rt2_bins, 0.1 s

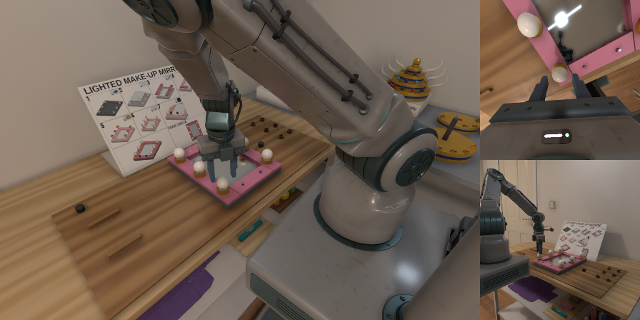R 394 32 98, 1 0 -100, -49 -87 -1, 48. Base. Camera 19 410 534, 52 -62 -59, -77 -64 0

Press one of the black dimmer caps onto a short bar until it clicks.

0 128 128 128 128 128 128 143 128 128 128
